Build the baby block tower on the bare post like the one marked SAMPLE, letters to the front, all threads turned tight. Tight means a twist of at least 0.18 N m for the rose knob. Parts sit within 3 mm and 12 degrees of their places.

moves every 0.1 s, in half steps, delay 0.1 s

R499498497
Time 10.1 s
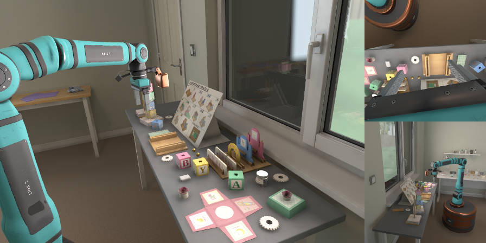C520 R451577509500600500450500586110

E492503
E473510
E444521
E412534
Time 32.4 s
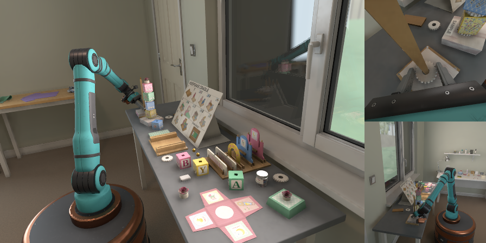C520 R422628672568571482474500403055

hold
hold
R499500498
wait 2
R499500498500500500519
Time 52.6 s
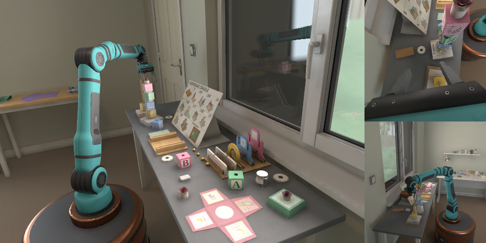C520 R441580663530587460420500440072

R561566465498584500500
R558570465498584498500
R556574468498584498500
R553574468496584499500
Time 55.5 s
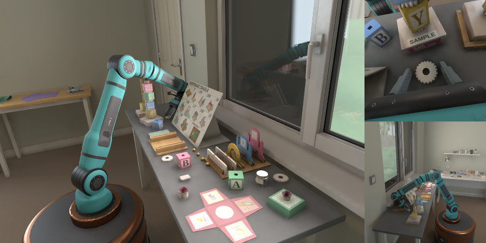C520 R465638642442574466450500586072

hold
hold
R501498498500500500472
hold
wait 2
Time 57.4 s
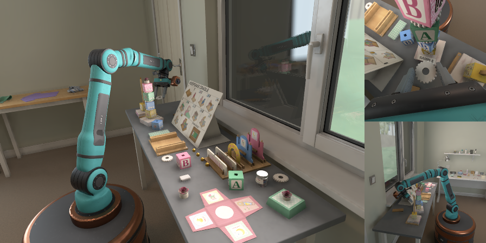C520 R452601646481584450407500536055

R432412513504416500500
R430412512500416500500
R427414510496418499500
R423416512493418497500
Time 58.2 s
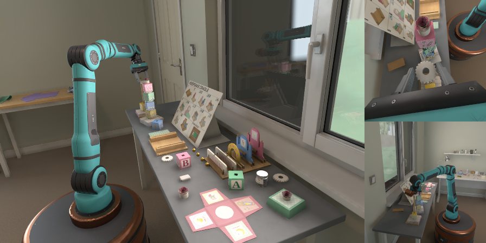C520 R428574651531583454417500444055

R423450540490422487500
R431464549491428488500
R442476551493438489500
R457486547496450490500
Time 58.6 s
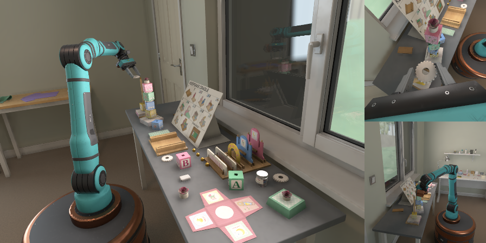C520 R416565658554578469450500413055

R470492536499464493500
R481494521499476496500
R489496509
R495496503
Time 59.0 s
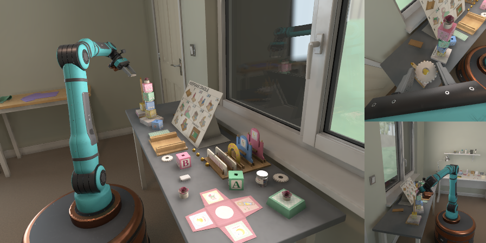C520 R410564665564575481472500404055

hold
hold
hold
R514498504
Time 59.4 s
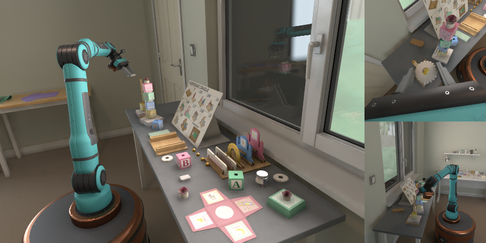C520 R409564666565574483474500403055

R529498511
R549500521
R559502526
R559506526
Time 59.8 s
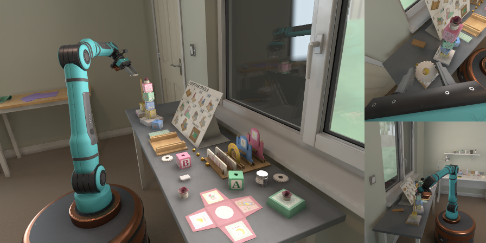C520 R414564668564574482474500403055

R550510522
R533518513
R517526506
R505530501
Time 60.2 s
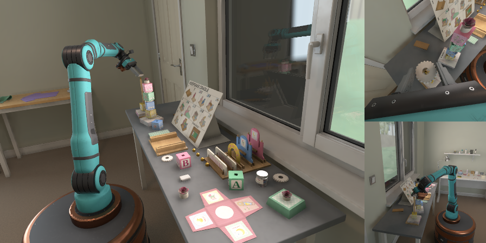C520 R422566672564574482474500403055

R501532497
R499532498
R501534497
R499544498
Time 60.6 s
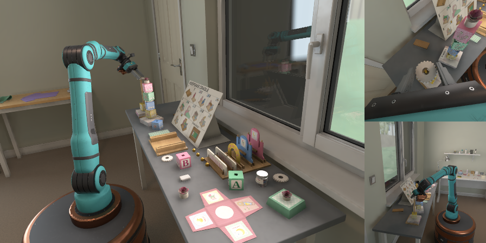C520 R423572672565574483474500403055

R498556497
R498574497
R498590497
R499600498
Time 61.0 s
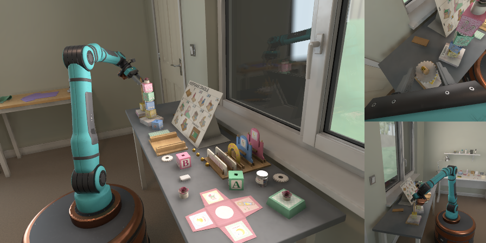C520 R423582672565574482474500403055

R499606498
R499608498
R500606496
R500596496
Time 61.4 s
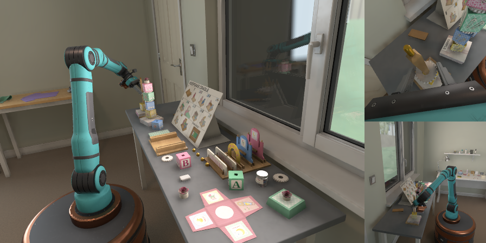C520 R423600672565574482474500403055

R500582496
R499560498
R499542498
R499522498
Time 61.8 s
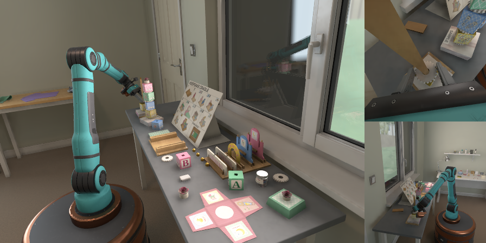C520 R423614672565574483474500403055

hold
hold
hold
R499500498500500500519
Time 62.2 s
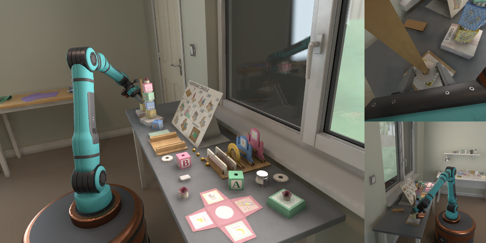C520 R423616672565574483474500403055

hold
hold
hold
R498494497
R487482501
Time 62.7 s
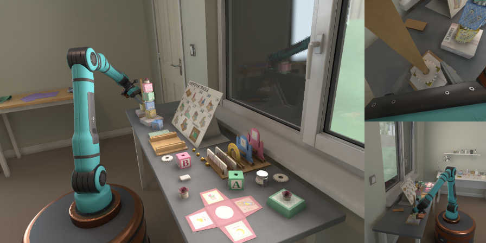C520 R423616672565574483474500403074

R472466504
R455444514501508502500
R450432521502520503500
R462436531505544509500
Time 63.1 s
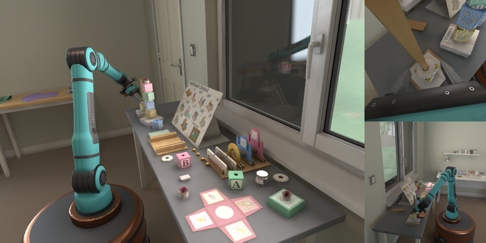C520 R419612673565574482474500404074

R482448535505564511500
R504464537508578514500
R519478534509582513497
R531484528511584512500
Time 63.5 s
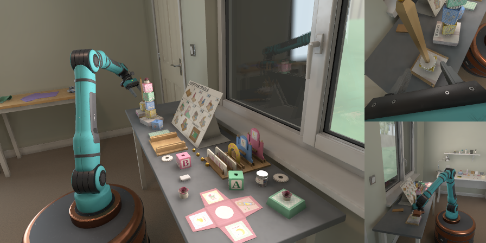C520 R415603679552578467446500416074

R539488524512586511500
R546492519513586509500
R554494515514586507500
R560494504515584505500
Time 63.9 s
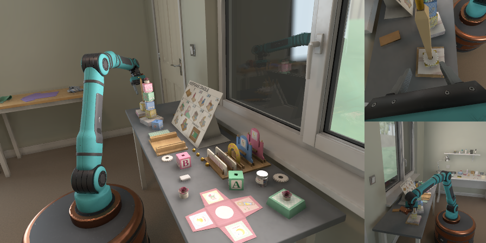C520 R420601684527584453413500451071

R565492494514584503500
R567492477514586501500
R566492464512586500500
R565492443512586498500
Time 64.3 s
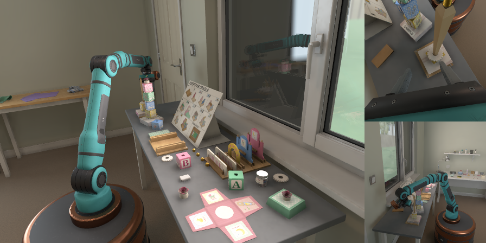C520 R431601684501588453400500498071

R562490428510586497500
R558488411509586496500
R555490400509586495500
R552490393508586494500
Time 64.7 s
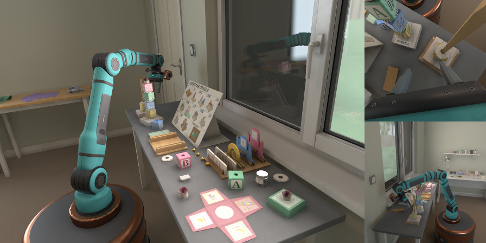C520 R441600673481591464411500546071

R552490389507586493500
R550490387506586492500
R547492386504584493500
R542492389503584492500
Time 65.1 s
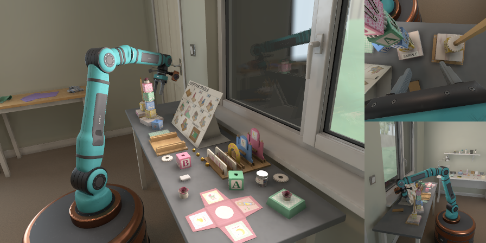C520 R450599656470593480444500583071

R536494390502586494500
R529496395500586498500
R521500401501586502500
R510504411500586504500
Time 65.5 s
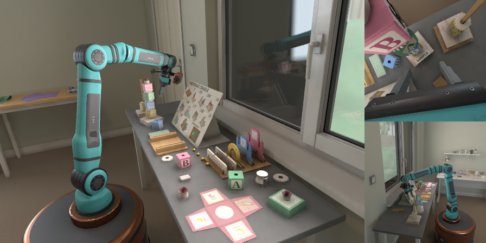C520 R456598638467594497490499600071

R501508417500586507500
R494512422502586509500
R489514426504584510500
R485516429506584508500
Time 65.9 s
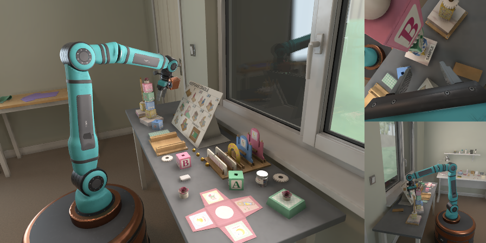C520 R458600624466593514539500592071

R484516430507584507500
R482518430508586507500
R481518431508586508500
R480520432511586505500
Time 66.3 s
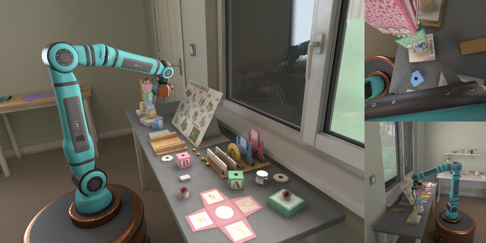C520 R455603613474591533578500563071

R481522434511586504500
R480524435512586503500
R483526437512584501500
R484532440512584500500
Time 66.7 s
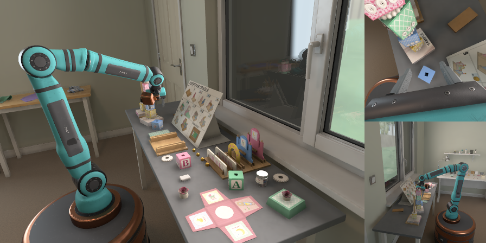C520 R452607602491587548598500518071

R487540447510582499500
R495552465510572498500
R502560487508556498500
R509556506505536497500
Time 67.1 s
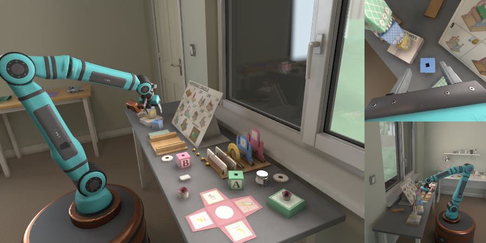C520 R450613593515584552596500472071

R510546515
R506528513
hold
hold
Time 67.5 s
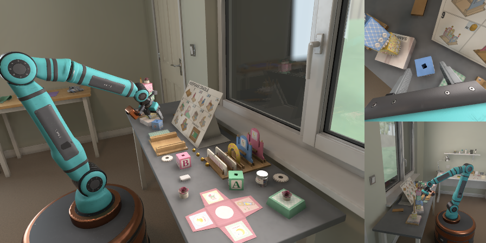C520 R452622595524583551590500457071

hold
hold
hold
R499498501
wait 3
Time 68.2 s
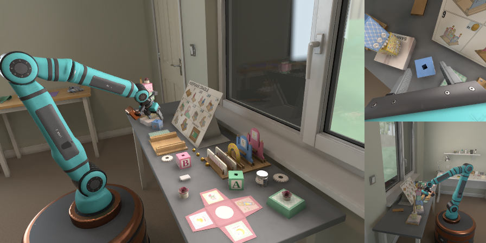C520 R452622595524583551590500457071

R497510500500498500500
R496522501
R496536501
R496544501
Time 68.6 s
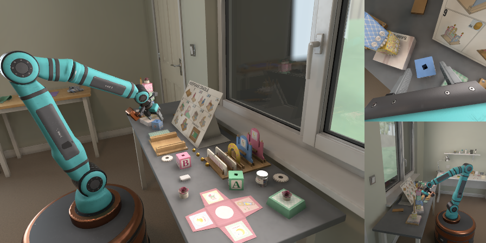C520 R452625596524583551591500458071

R497540500
R497528500
R499516499
hold
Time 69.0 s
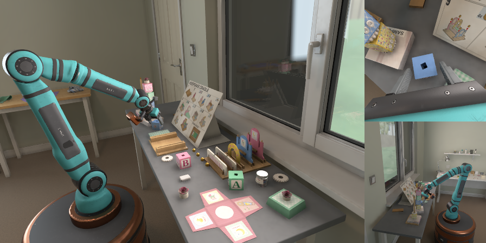C520 R451631596524583551591500458071

R499502499
hold
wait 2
R499498499500500500469
hold
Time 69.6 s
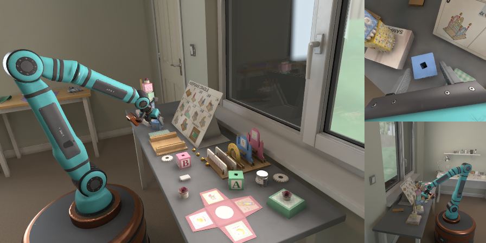C520 R451632596524583551591500458071

hold
hold
R499486499
R499468499
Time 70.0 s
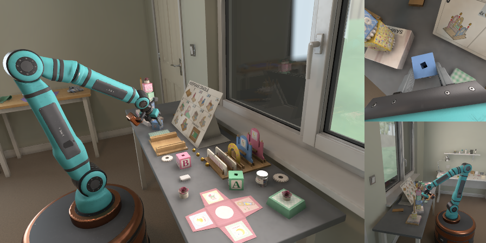C520 R451632596524583551591500458050

R493442501500496500500
R481418503500486500500
R463400509500472500500
R441388517500456500500
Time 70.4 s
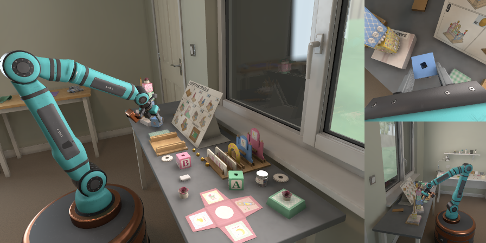C520 R450624596522583551592500460050

R419382524500440500500
R405382528500426500500
R398386535501418502500
R397392540501416502500
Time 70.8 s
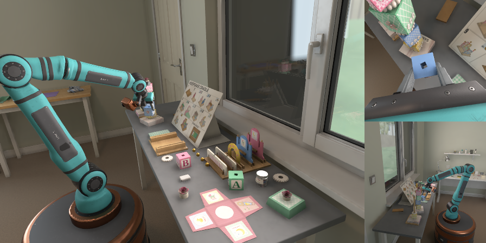C520 R439606599507583555599499489050

R402396547501414502500
R407400555500414502500
R418404564500414500500
R432408573500414502500
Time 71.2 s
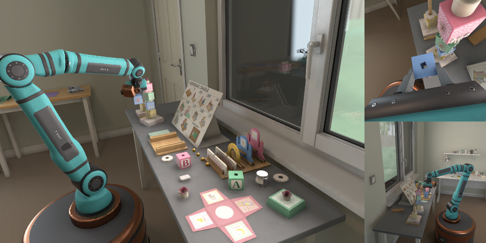C520 R423589607481584551593500536050

R453414585500414502500
R475420597501414502500
R500426609501414503500
R518432618502414504500
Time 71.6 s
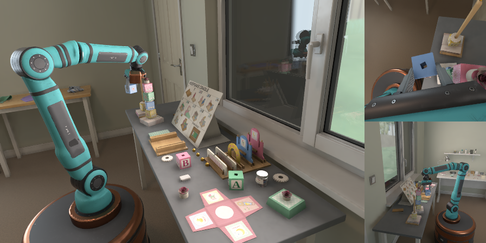C520 R415574620459584536566500575050

R531438620502416504500
R535444617503420503500
R537450606502430503500
R534458590501440502500
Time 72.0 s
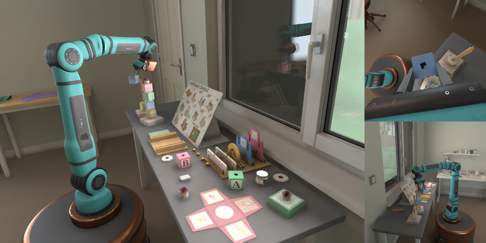C520 R419564639447584513524500597050

R529468570501454502500
R519476550501466502500
R514486531501478502500
hold
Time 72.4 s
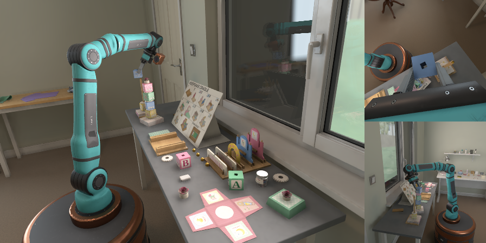C520 R424558652445583497494500600050

hold
hold
hold
R496496513
